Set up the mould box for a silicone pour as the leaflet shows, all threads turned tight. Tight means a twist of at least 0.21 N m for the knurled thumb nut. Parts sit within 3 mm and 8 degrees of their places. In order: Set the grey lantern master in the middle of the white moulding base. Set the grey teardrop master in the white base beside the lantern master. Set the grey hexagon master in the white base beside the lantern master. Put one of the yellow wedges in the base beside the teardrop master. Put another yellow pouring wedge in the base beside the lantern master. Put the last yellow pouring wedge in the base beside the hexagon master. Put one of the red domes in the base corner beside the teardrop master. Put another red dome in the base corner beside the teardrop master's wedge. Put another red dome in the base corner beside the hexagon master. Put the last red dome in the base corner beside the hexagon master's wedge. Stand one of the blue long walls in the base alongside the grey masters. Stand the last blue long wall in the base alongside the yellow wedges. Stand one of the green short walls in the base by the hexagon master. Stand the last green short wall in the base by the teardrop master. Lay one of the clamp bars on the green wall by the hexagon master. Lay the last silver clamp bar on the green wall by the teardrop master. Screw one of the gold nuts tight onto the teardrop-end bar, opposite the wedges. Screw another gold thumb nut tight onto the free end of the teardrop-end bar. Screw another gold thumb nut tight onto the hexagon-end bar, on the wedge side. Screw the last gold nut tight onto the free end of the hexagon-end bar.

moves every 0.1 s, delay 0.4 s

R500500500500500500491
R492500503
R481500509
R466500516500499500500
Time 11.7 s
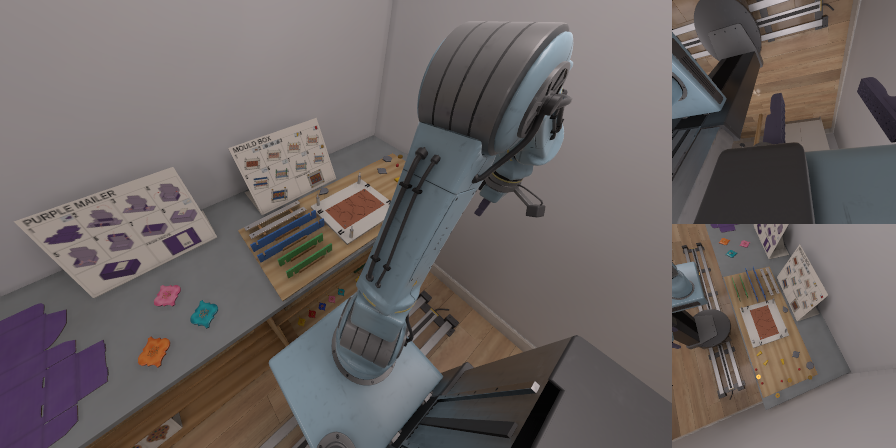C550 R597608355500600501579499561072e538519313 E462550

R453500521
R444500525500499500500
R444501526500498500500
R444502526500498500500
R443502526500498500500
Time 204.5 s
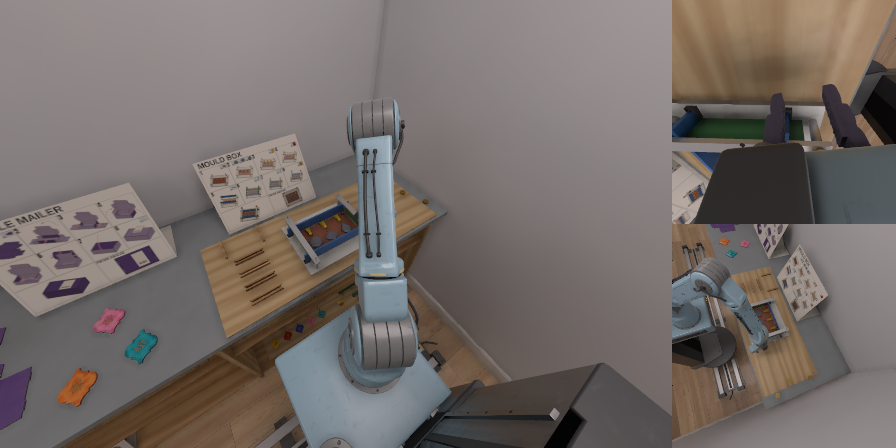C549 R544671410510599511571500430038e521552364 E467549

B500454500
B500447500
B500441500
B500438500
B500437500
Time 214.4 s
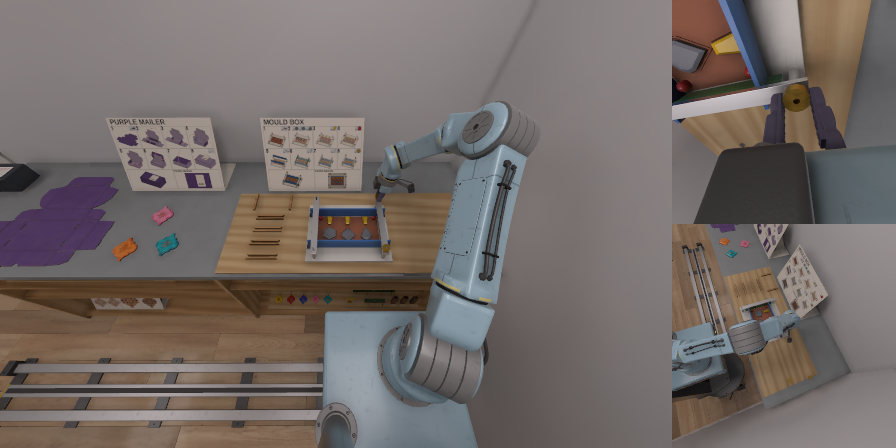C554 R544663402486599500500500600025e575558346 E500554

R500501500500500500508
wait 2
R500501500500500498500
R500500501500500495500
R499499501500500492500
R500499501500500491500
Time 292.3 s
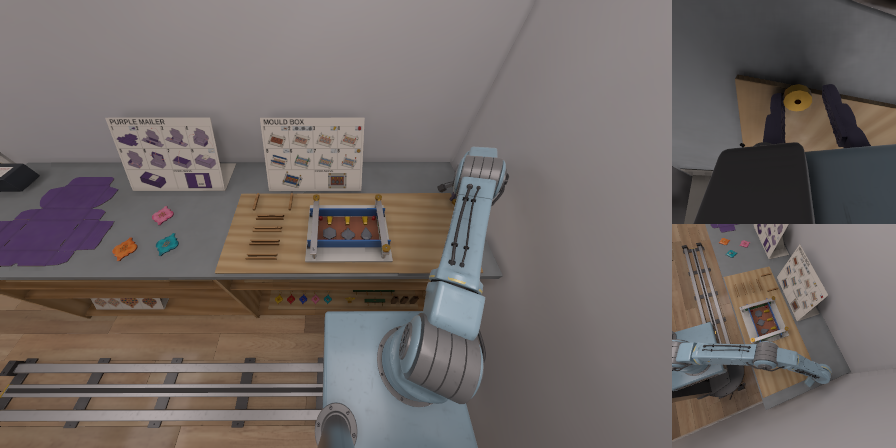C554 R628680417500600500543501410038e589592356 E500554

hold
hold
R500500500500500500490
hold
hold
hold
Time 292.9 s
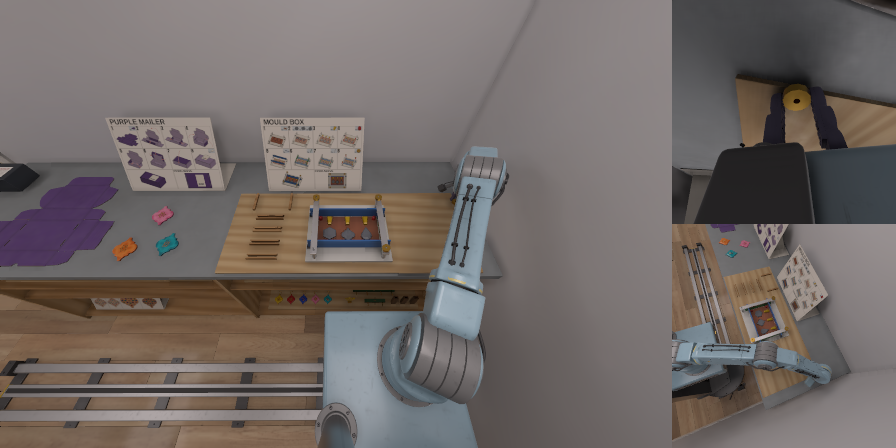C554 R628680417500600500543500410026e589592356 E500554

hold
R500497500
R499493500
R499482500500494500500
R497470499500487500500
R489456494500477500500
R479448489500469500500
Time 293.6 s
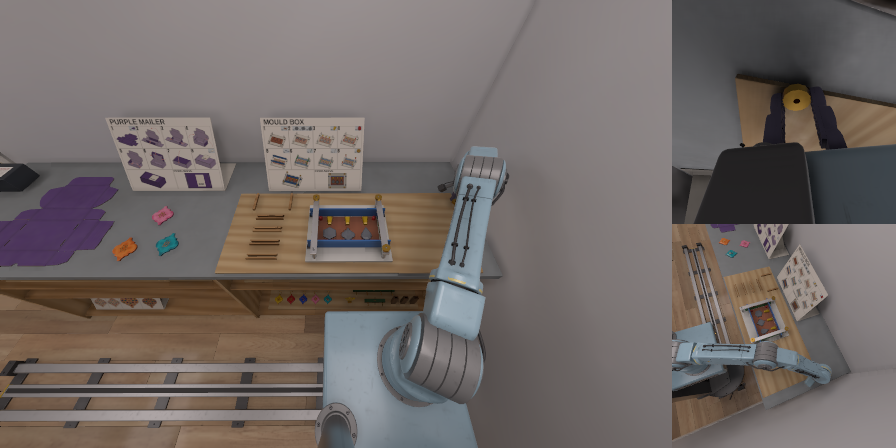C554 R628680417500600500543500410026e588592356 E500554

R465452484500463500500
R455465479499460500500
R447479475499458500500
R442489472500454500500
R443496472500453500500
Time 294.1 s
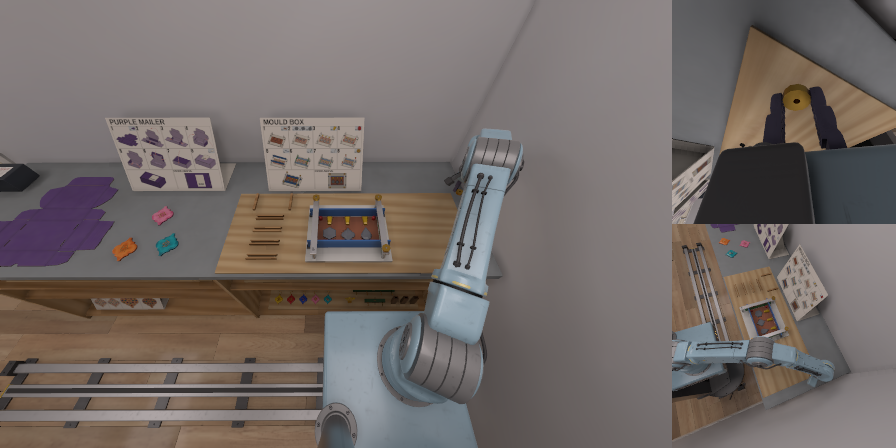C554 R624664416500600501565501424026e585575351 E500554

R443499473499452500500
R443499473499450501500
R443499472499449501500
R444500472500449500500
R444500473500449500500
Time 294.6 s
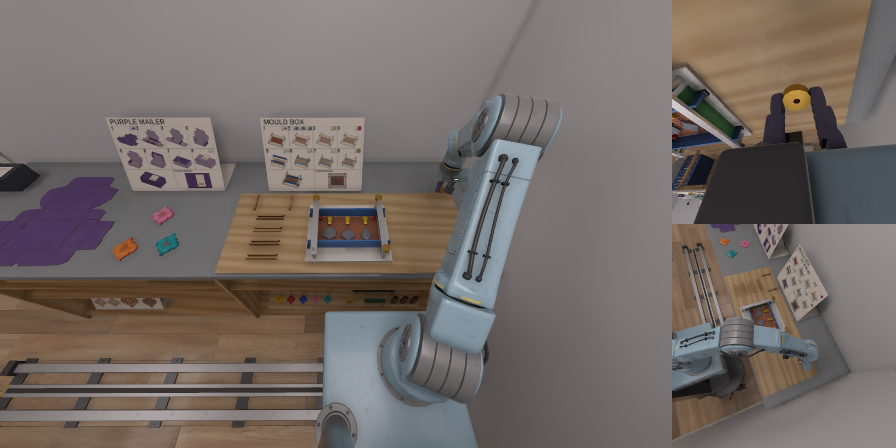C554 R595650401500600501600500504026e575550339 E500554

R446500474500450500500
R445500473500450501500
R443499473499450501500
R444500473499450500500
R444500473500451500500
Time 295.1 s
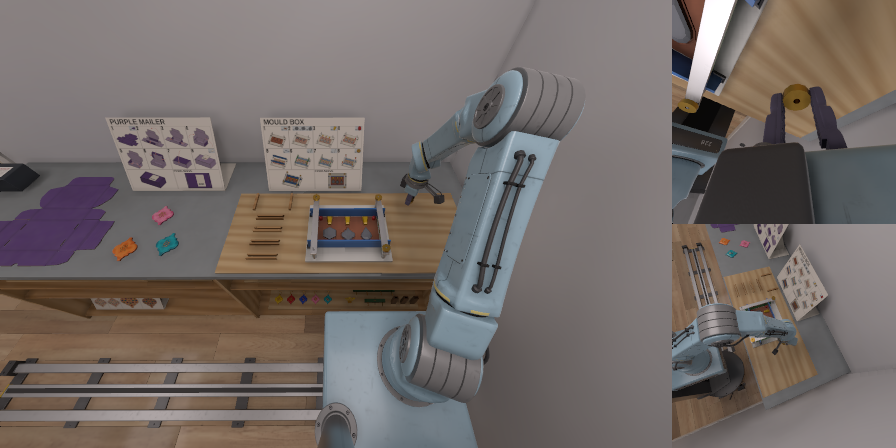C554 R563650386500600500553500584026e567539331 E500554

R443500473500452501500
R443500473500454501500
R442500472500456500500
R441501471500458500500
R443503473500462500500
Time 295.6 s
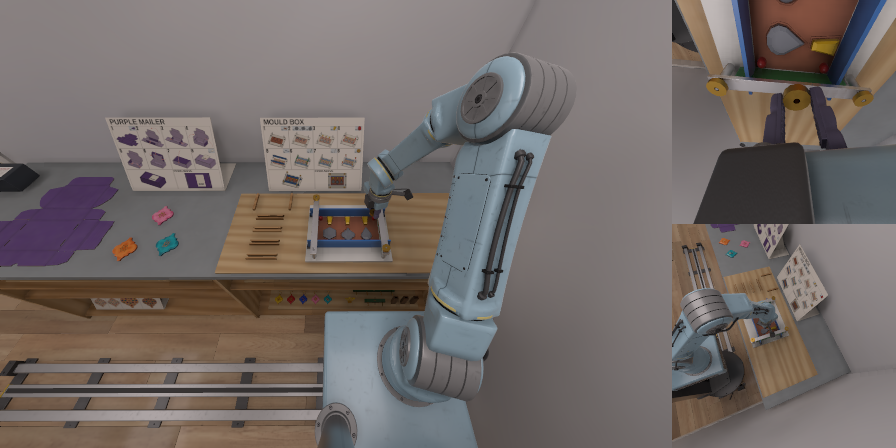C554 R532650371501600500460501592026e558535328 E500554

R448506475500467500500
R452509477500471501500
R467514485499480501500
R482516492500488500500
R494512497500495500500
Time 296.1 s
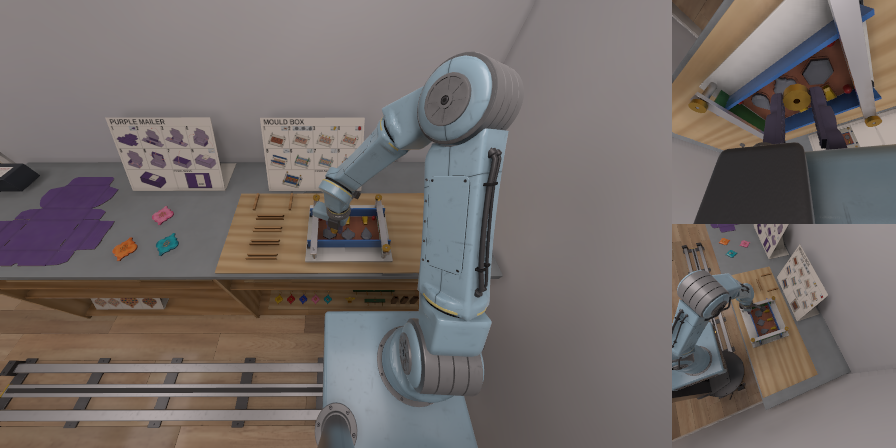C554 R504651357501600500408501539026e544536329 E500554

R498506498
R501503501
hold
R500501500
R500500500
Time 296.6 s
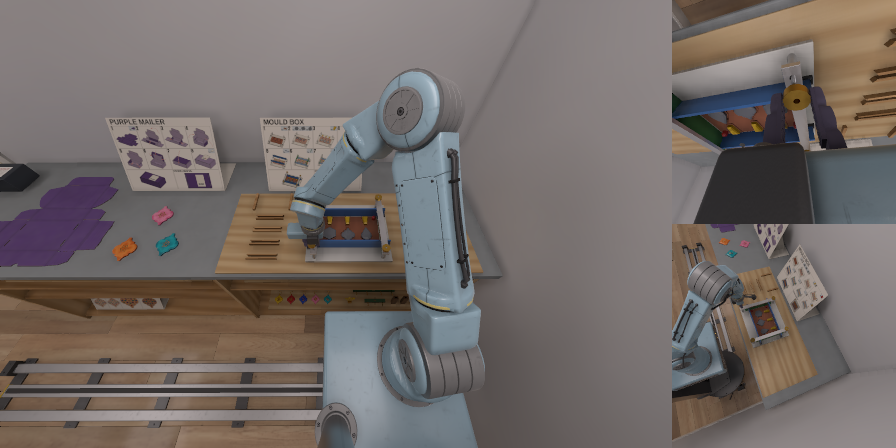C554 R485658348501600500400501499026e532541334 E500554

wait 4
R500502500
R500504500
R500505499
R500505499
R500506500
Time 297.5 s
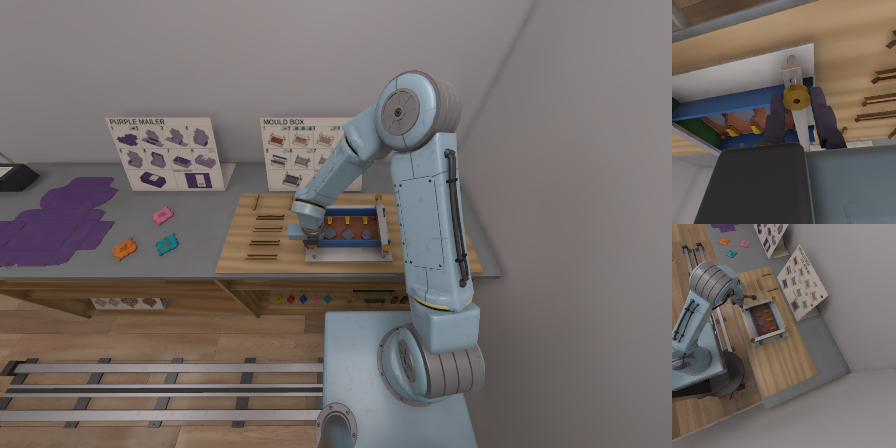C554 R485659348501600500400501500026e532542334 E500554

R501506500
R500500500
hold
hold
hold
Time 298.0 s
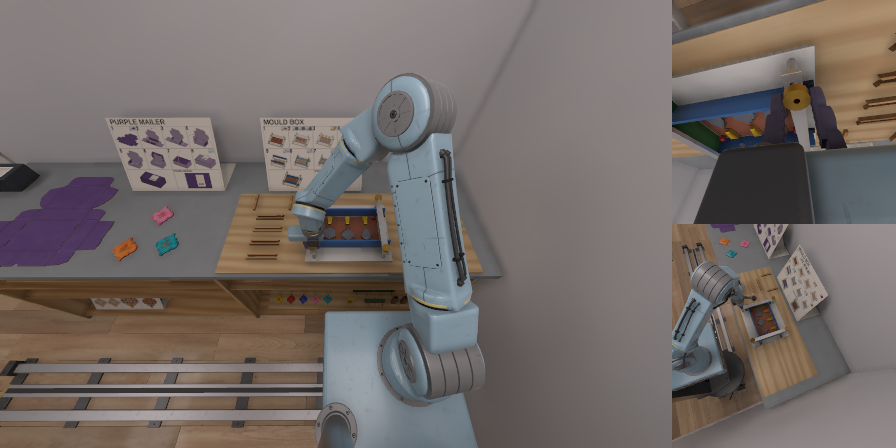C554 R485661348500600500400500500026e531543335 E500554

hold
hold
R501500500
R501502500
R500504500
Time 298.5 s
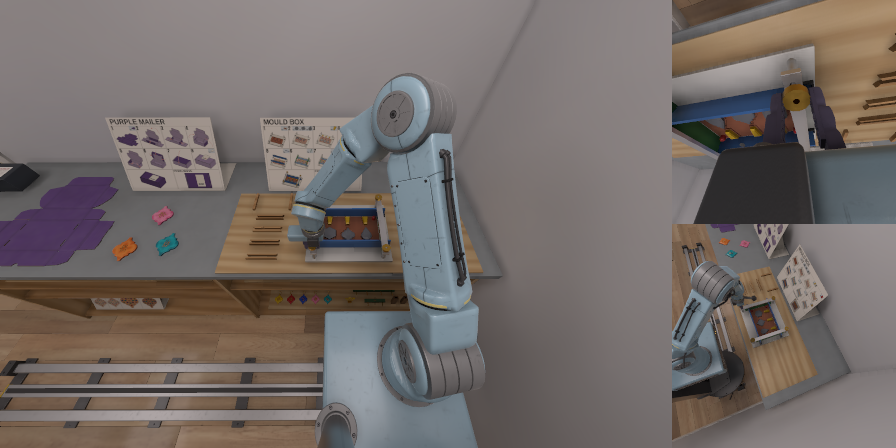C554 R485661348501600500400501500025e531543335 E500554

R500504500
R500504500
R500504500
R500503500
R500501500
hold
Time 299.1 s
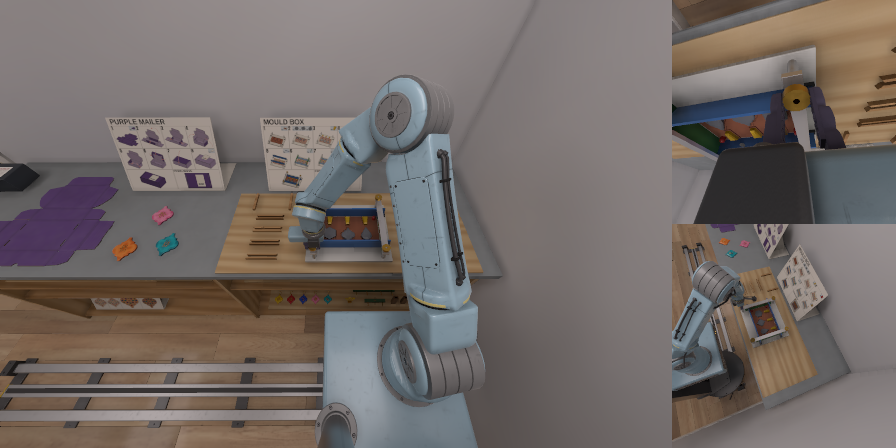C554 R485662348501600500400501500025e530544336 E500554

hold
R500500497500522500500
R499500495500545501500
R498500494500555501500
R497500494500556500500
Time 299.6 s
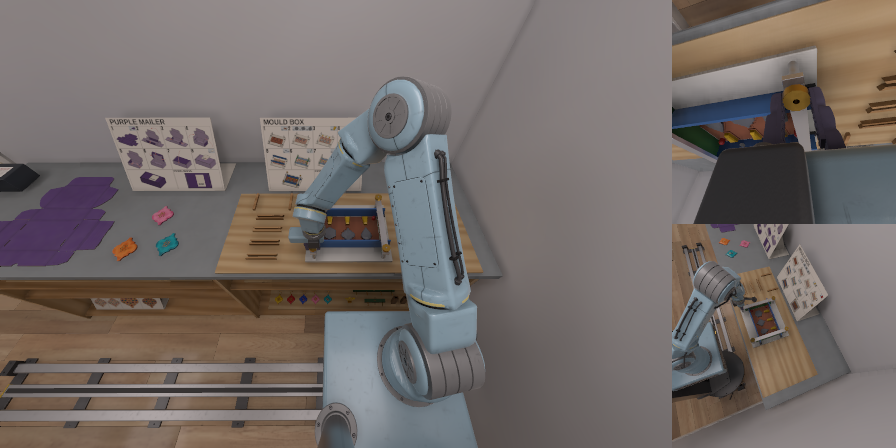C554 R485663348500600500400500500025e530544336 E500554

R495500494500558500500
R494500495500558500500
R493500497500556500500
R493500498500556500500
R493500499500557500500
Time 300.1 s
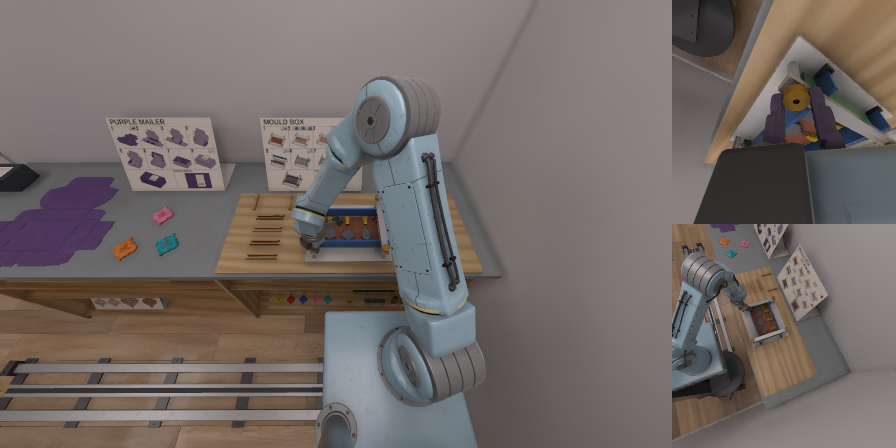C554 R485663345500600500436500577025e523541331 E500554

R493500501500558500500
R493500502500556500500
R494500503500556500500
R495500504500557500500
R496500505500556500500
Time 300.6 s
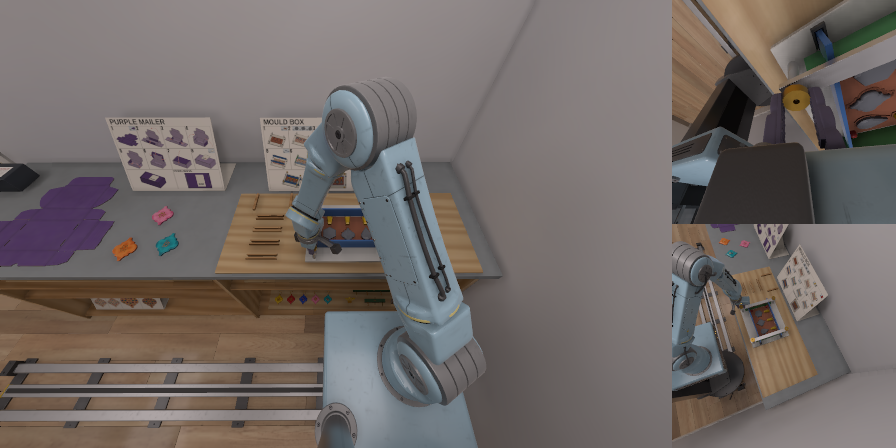C554 R481663344500600500538500593025e513539324 E500554

R497500506500557500500
R498500506500558500500
R500500506500557500500
R501500506500557500500
R503500505500558500500
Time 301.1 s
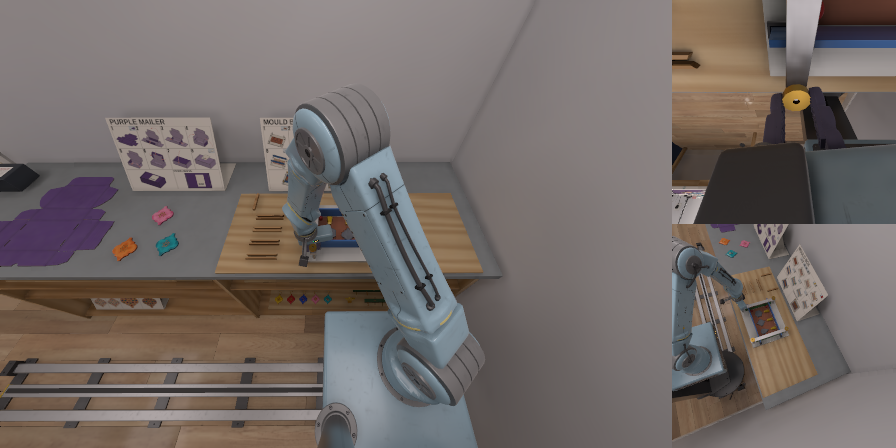C554 R479663347500600500599500511025e504540318 E500554

R504500504500557500500
R504500503500556500500
R505500502500557500500
R505500501500556500500
R506500499500556500500
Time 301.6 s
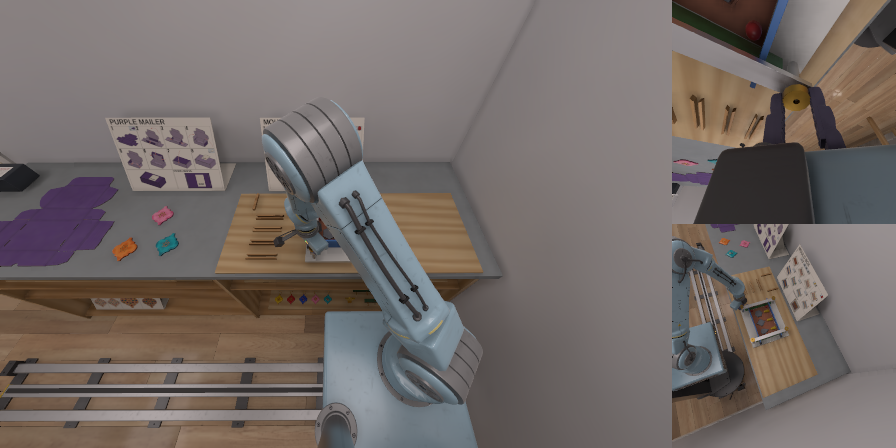C554 R480663350500600501564501423025e495541312 E500554

R506500498500558500500
R505500497500557500500
R504500495500556500500
R503500494500556500500
R502500494500557500500
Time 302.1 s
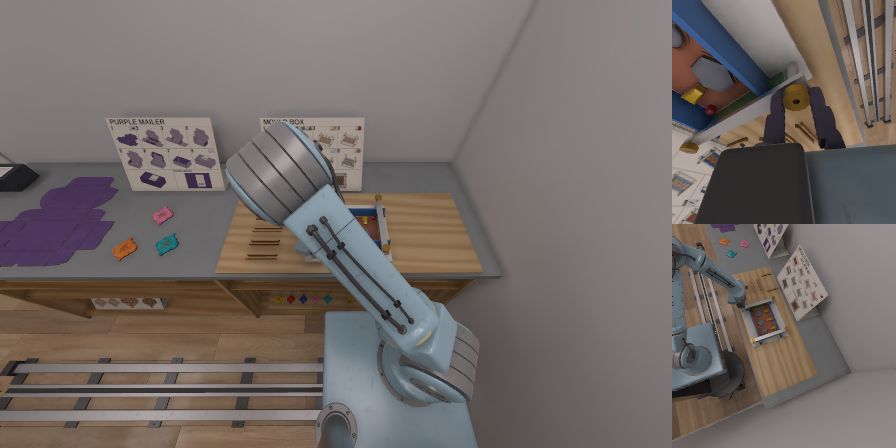C554 R483663351500600501453500412025e486545305 E500554

R501500493500556500500
R500500495500544500500
R499500496500532500510e485514487
R499500498500517500508e489510491
R499500499500506500500
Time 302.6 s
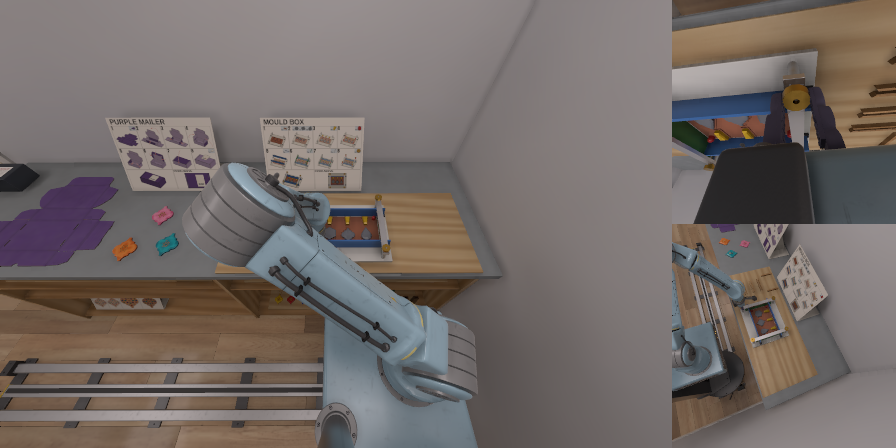C554 R485663348500600501400500490025e474551295 E500554

hold
hold
R500500499
R501500498
R501501498
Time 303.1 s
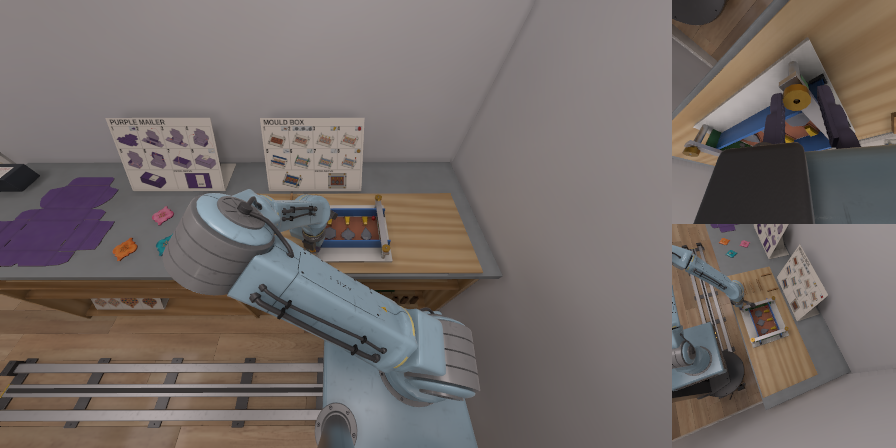C554 R485663347500600501409500541033e467557289 E500554

hold
hold
hold
hold
R502500503500476500500
R502500506500452500500
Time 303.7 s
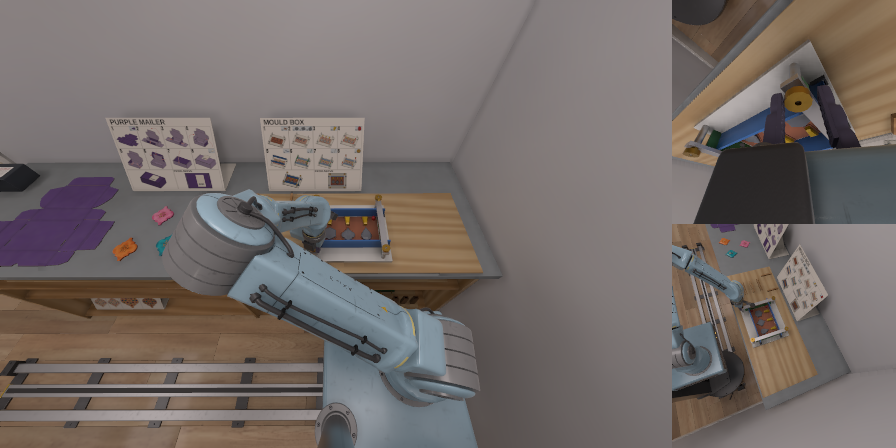C554 R485663346500600501408499540033e468557289 E500554

R501500508500443500500
R499500508500443500500
R497499507500443500500
R496499506500445500500
R494500505500444500500
R494500505499444500500
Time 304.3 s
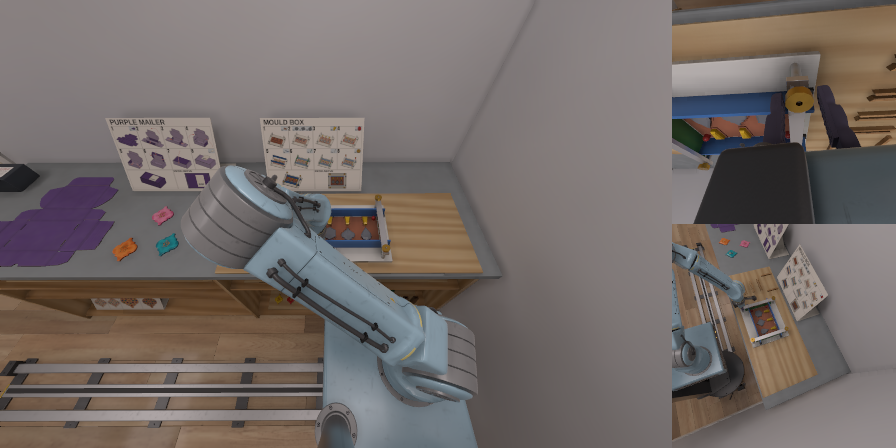C554 R486664349500600501404500473033e474552295 E500554

R493500503499444500500
R492499501500444500500
R492500498500443500500
R493500497500443500500
R494500496500444500500
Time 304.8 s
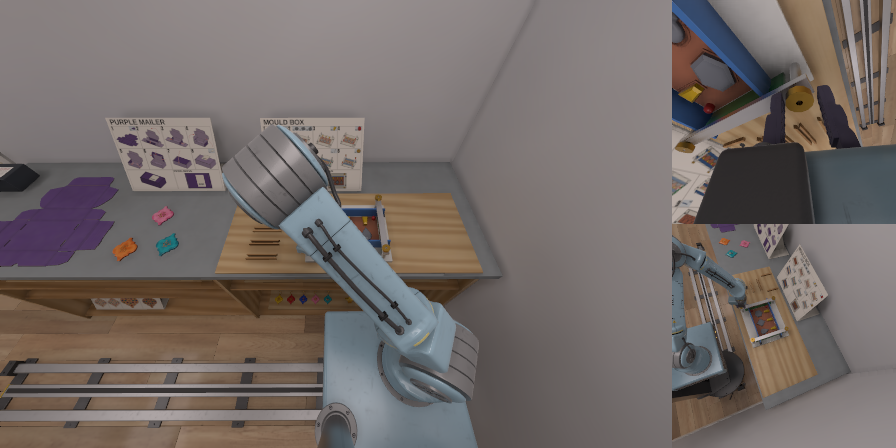C554 R483663352500600500476500403033e485546305 E500554

R494500495500443500500
R495500493499443500500
R497500493499444500500
R500500493500445500500
R501500492500444500500
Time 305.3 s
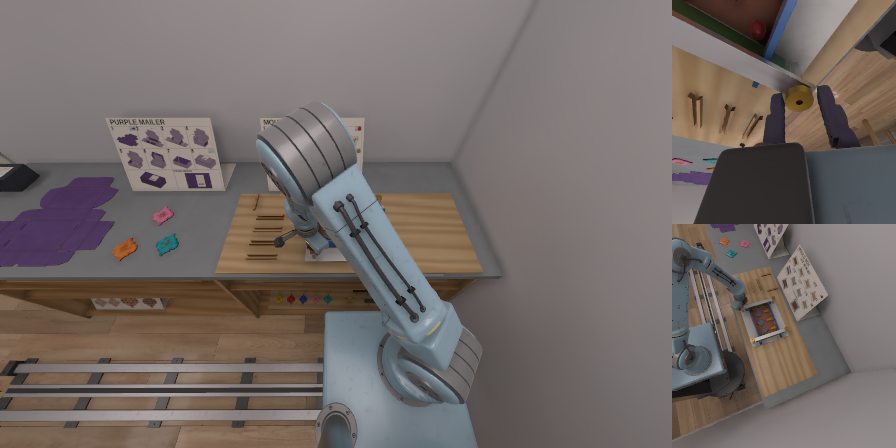C554 R479663350500600501575501433033e493542311 E500554

R502500492500444500500
R503499493500444500500
R505500494500444500500
R506500495500444500500
R507500497500444500500
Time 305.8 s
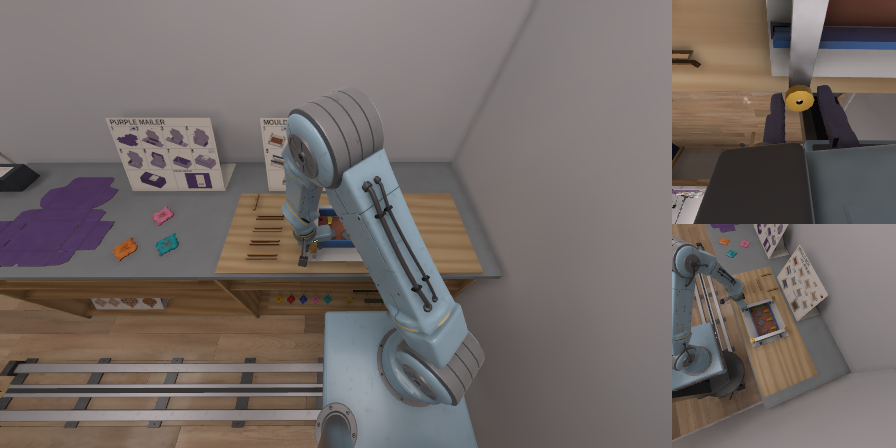C554 R479664346500600500594500533033e502540317 E500554

R508500498500444500500
R508500500500445500500
R508500502500444500500
R507500503499445500500
R506500504499444500500
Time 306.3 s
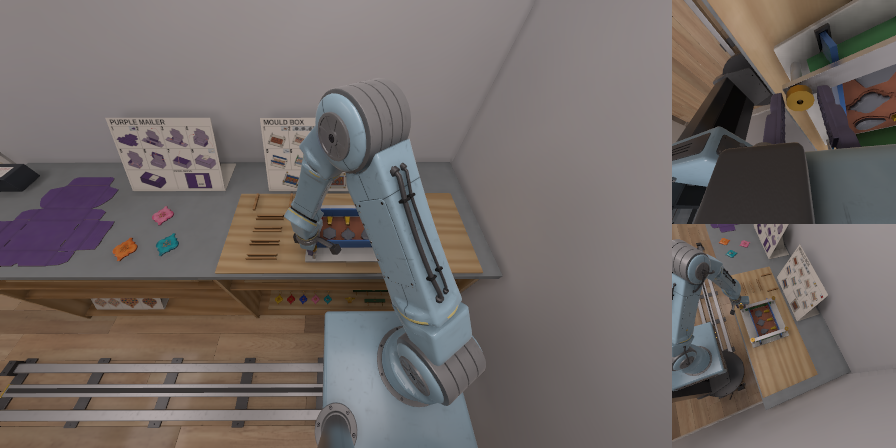C554 R481663344500600500525500597033e511539322 E500554

R505500506500445501500
R504500507500445501500
R503501508500444500500
R500501507500448500500
R498500505500458500500
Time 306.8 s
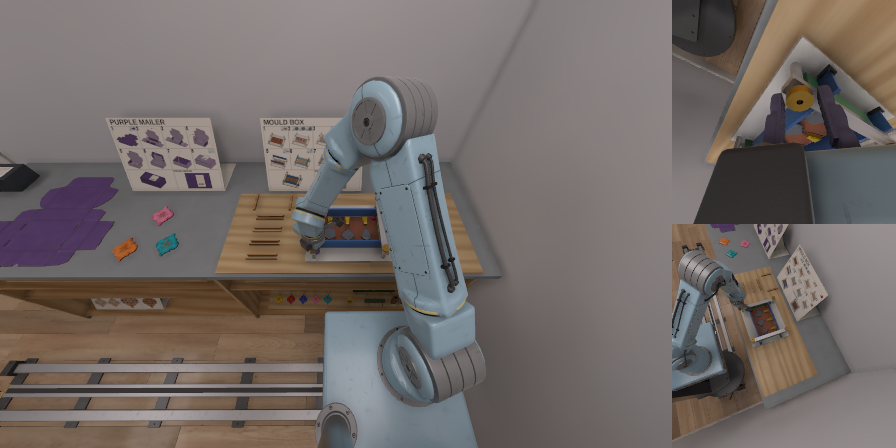C554 R485663345500600500421500561033e522541330 E500554

R497500504500469500500
R497500501500483500500
R499500500500494500486
hold
hold
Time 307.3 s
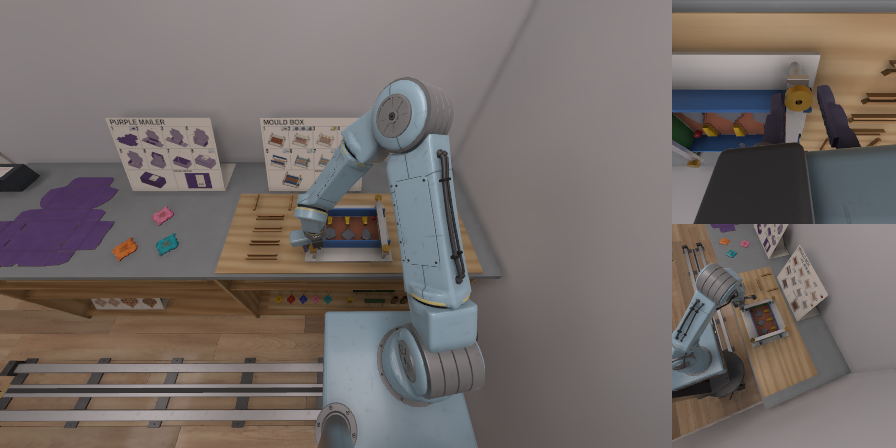C554 R486664348500600500404500473033e531545337 E500554

hold
hold
hold
R500500498500523500490
R501500495500546500500
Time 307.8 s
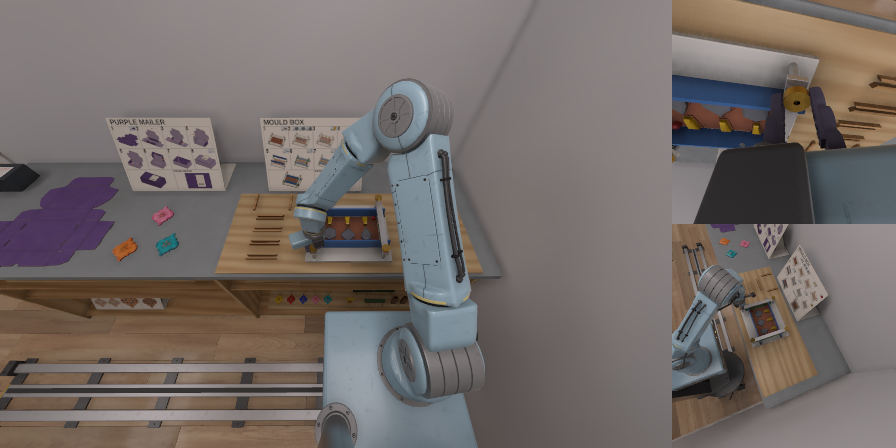C554 R485664349500600500407500463025e532546339 E500554

R500500494500553500500
R499500494500554500500
R498500495500555500500
R497500495500556500500
R496500496500556500500
R495500497500557500500
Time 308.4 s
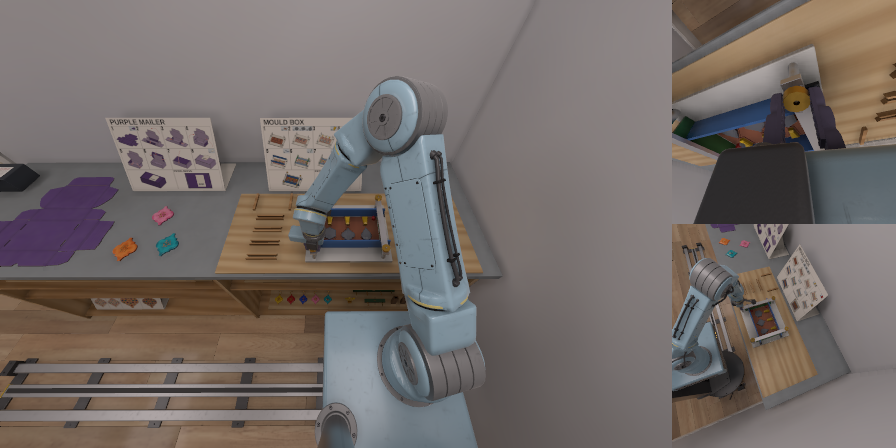C554 R485664347500600500403500526025e528543335 E500554

R494500498500556500500
R494500499500556500500
R494500500500556500500
R495500502500556500500
R495500503500556500500
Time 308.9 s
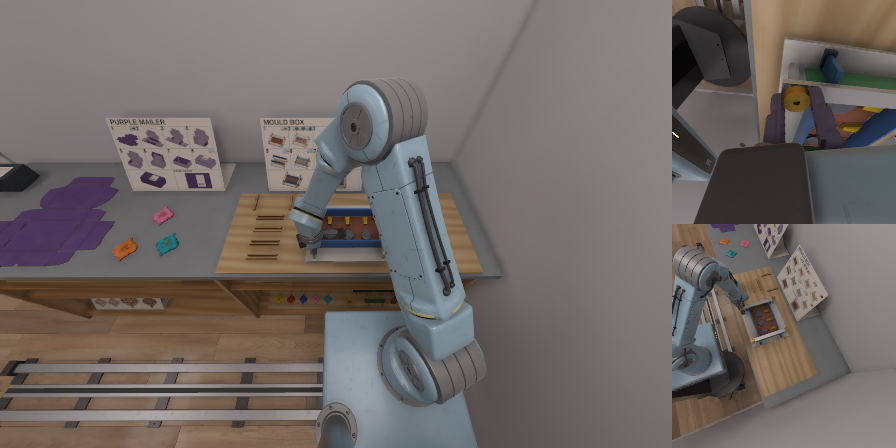C554 R483664345500600500476500597025e518540328 E500554

R496500504500556500500
R497500504500556500500
R498500505500556500500
R499500505500557500500e482503487
R500500505500555500500
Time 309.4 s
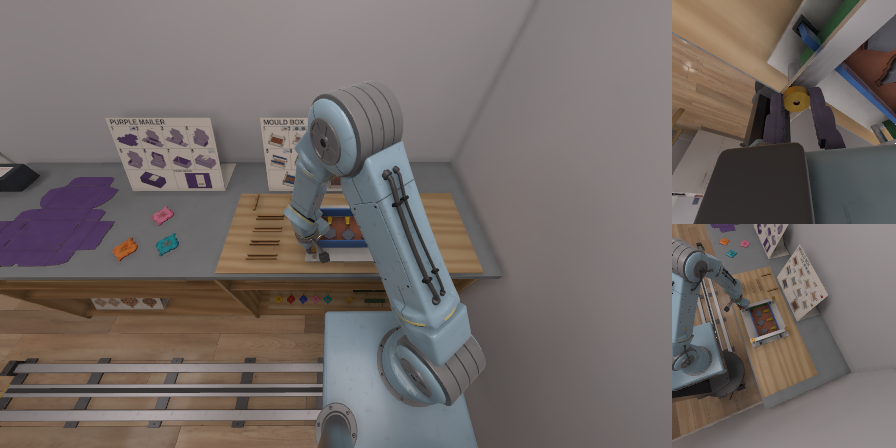C554 R480664345500600500566500575025e508540321 E500554

R502500505500555500500
R503500505500556500500
R504500504500556500500
R505500503500557500500
R505500502499557500500
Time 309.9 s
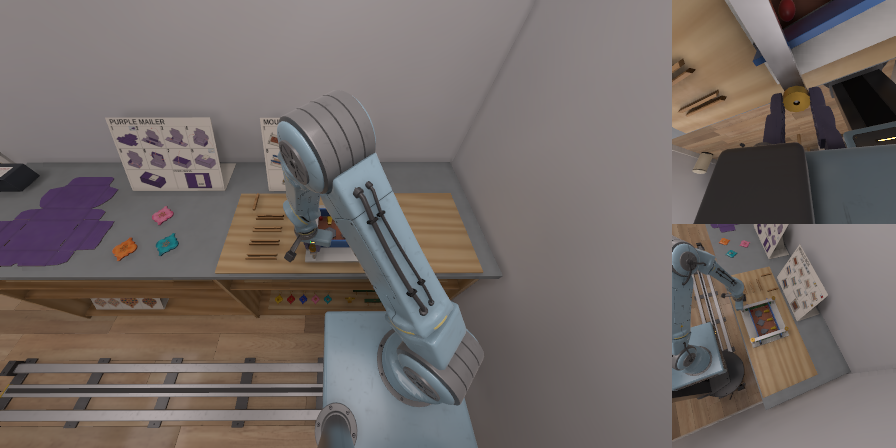C554 R479663348500600500597501477025e499541315 E500554

R505500501499556500500
R506500500500556500500
R506500498500556500500
R505500497499556500500
R504500496499556500500
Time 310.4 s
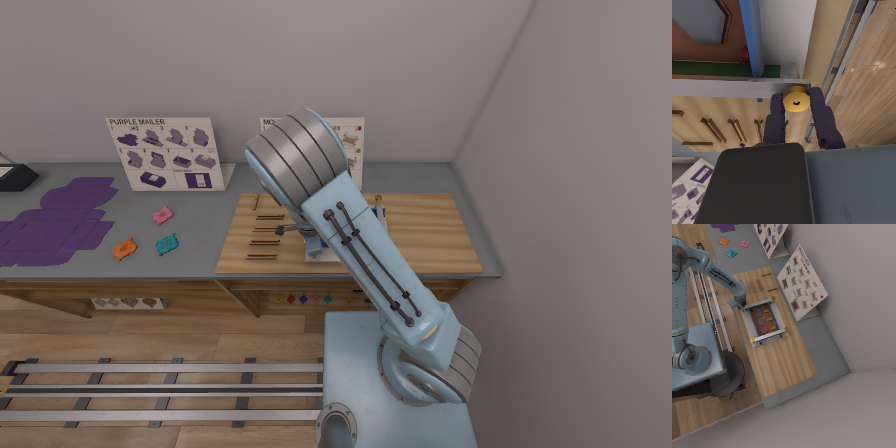C554 R482663351499600500516501401025e491543309 E500554

R504500495500556500500
R503500495500555500500
R502500494500556500500
R500500494499555500500
R499500495499547500500
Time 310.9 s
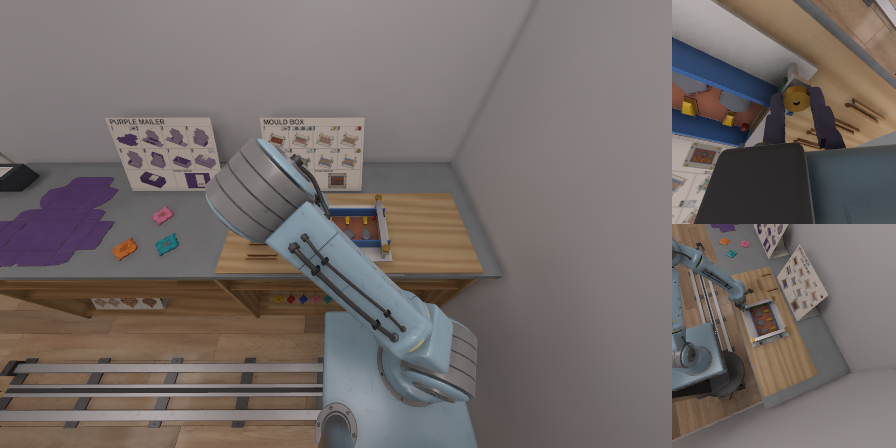C554 R485663350499600501421500439025e480548301 E500554

R499500496500533499510
R499500498500518499508
R500500499500507500500
hold
hold
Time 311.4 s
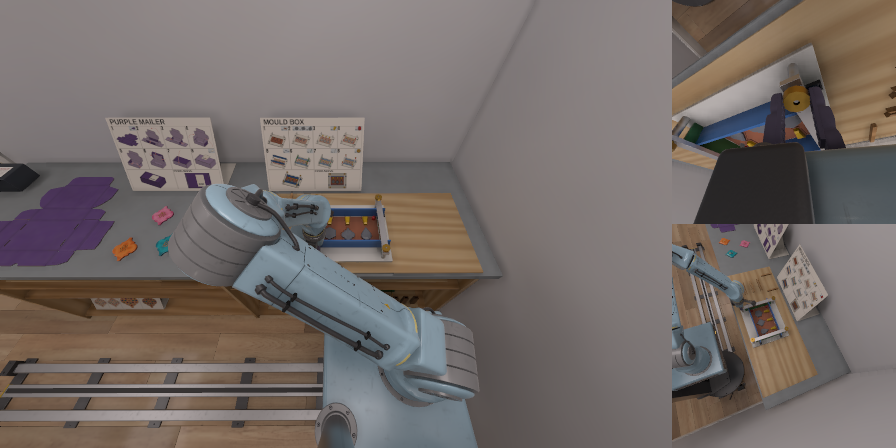C554 R485663347499600500405499530025e470555291 E500554

R501500500
R502500499
R502500499
hold
hold
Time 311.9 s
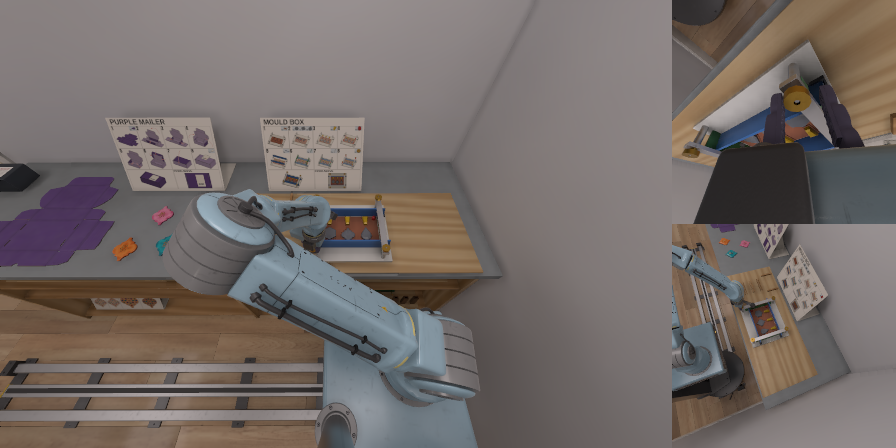C554 R485663346499600501408499540034e468557289 E500554

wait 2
R501500503500476500500
R502501506500452500500
R501500509500443500500
R498500508500443500500
R497500507500443500500
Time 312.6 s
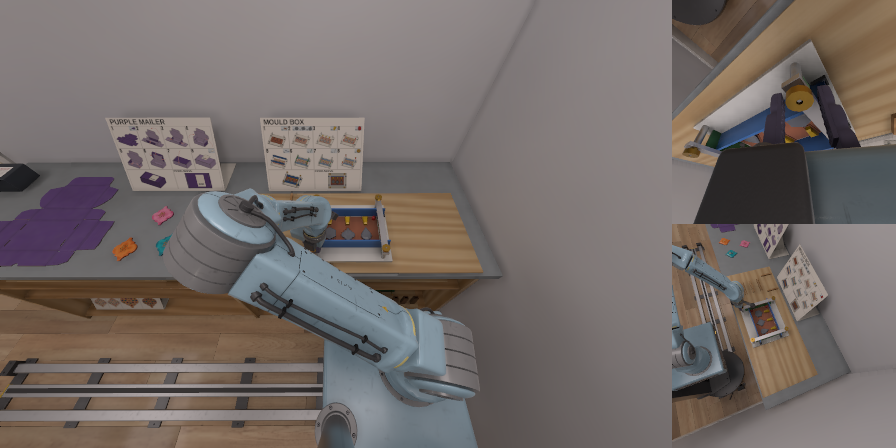C554 R486663346500600501407499536033e468557290 E500554

R496500506500443500500
R494499505500442500500
R493499504500443500500
R493500503500443500500
R492500501500444500500
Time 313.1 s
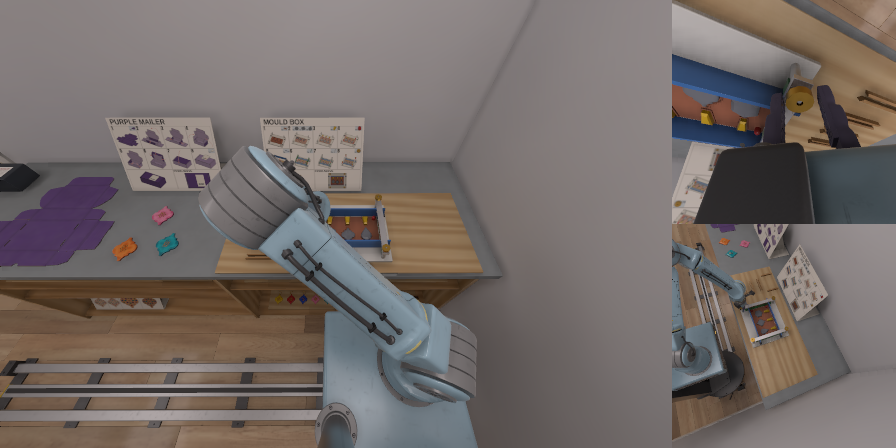C554 R485664350500600501424500435033e478549300 E500554

R492500499499444500500
R493500497499443500500
R494500496500444500500
R495499494500443500500
R496499493500444500500
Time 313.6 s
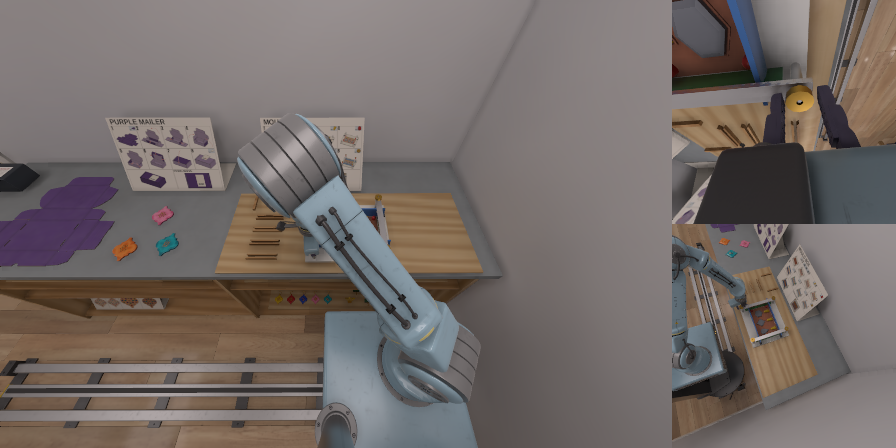C554 R481664351500600501523501403033e489544308 E500554

R497500493500442500500
R499501492500444500500
R501500492500443500500
R503499493500444500500
R504500493500443500500
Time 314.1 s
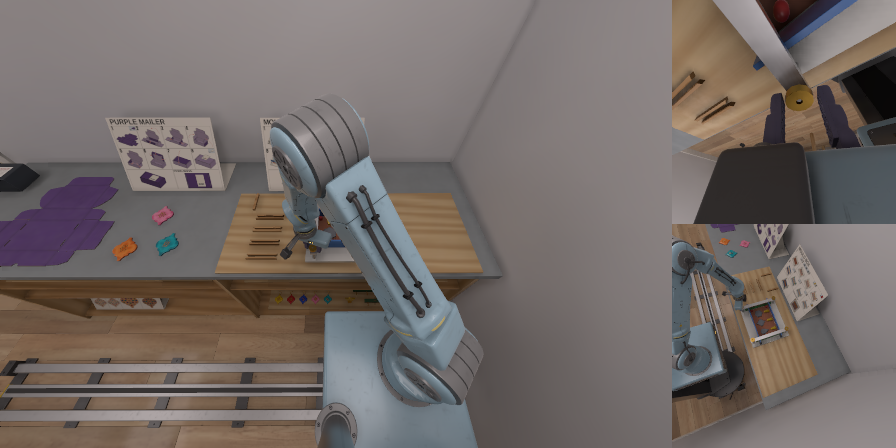C554 R479663349500600500593500464033e497541314 E500554

R506501494500443500500
R506500496500444500500
R507500497500444500500
R508500498500444500500
R508500500500444500500
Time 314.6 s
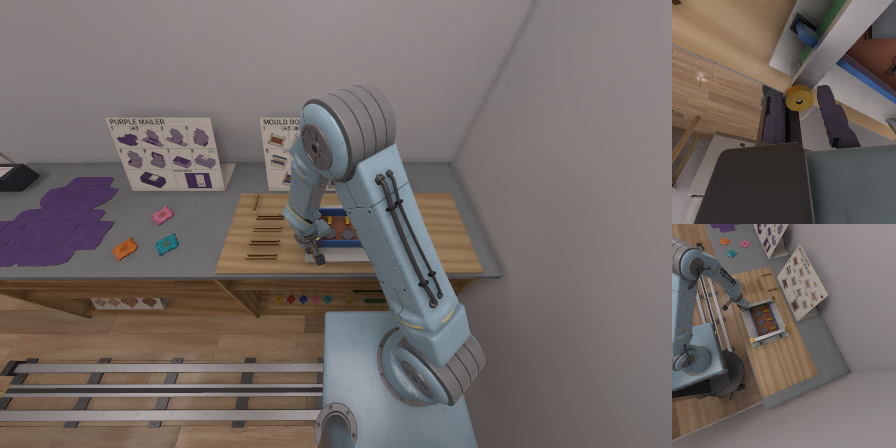C554 R479663345500600500575500566033e506540319 E500554

R508500502500443500500
R507500504500443500500
R506500505500446500500
R503500505500457500500
R500500505499470500500
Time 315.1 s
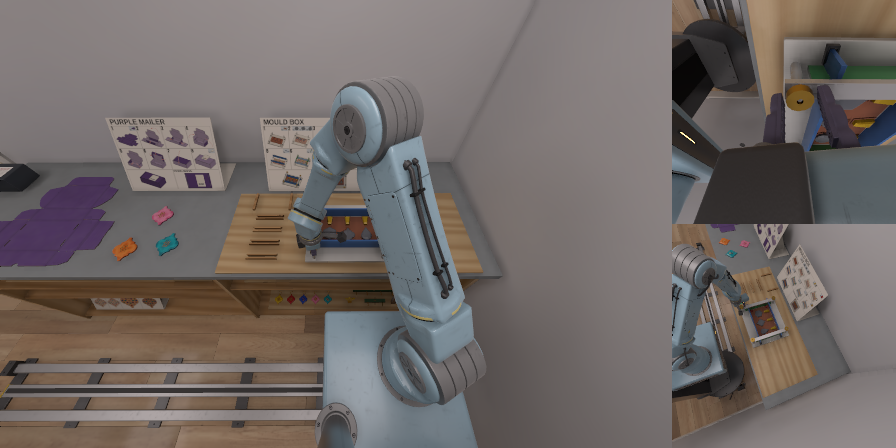C554 R484664344500600500467500594033e515540325 E500554

R499500503499484500500
R499500501500495500486
hold
hold
hold
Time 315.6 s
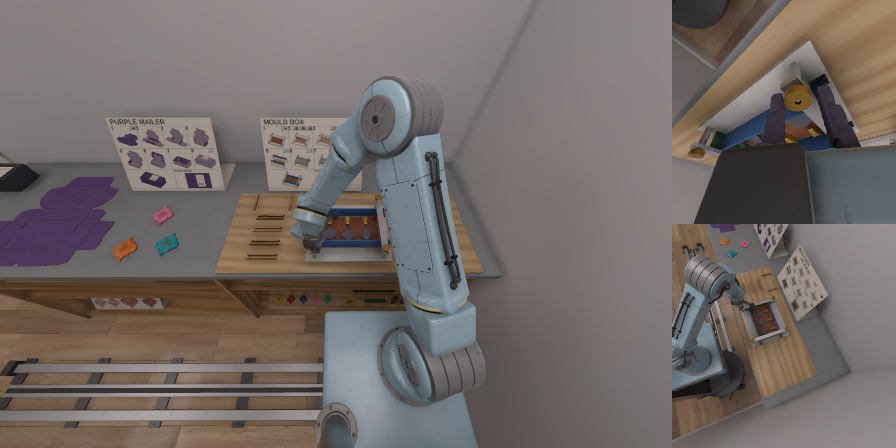C554 R485664346500600500409500541033e525542333 E500554

hold
hold
R500500500500501500490
hold
hold
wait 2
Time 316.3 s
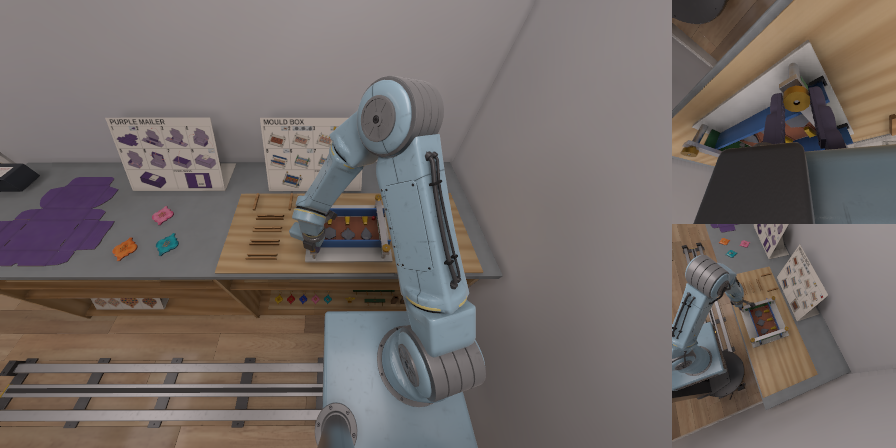C554 R485664346500600500408500539025e525542333 E500554

R499500498500524500500
R498500496500548500500
R496500496500557500500
R495500497500557500500
R495500498500557500500
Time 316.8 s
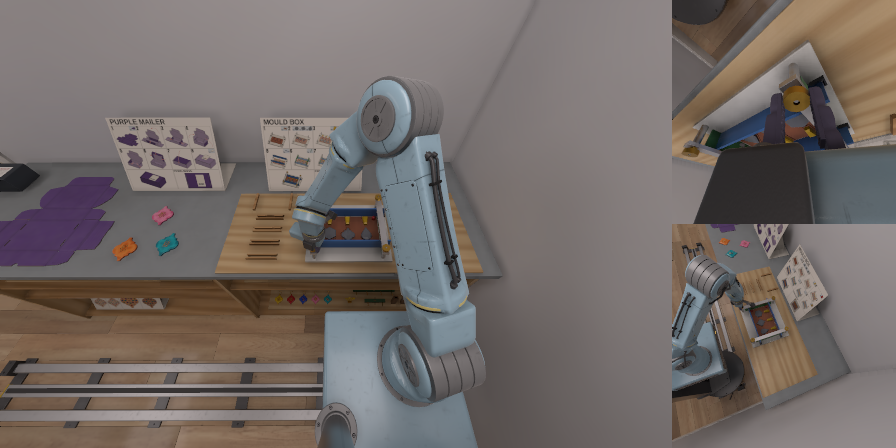C554 R485664346500600500410500544025e525542333 E500554

R495500499500557500500
R495500500500558500500
R495500502500558499500
R496500503500557499500
R497500504500556500500
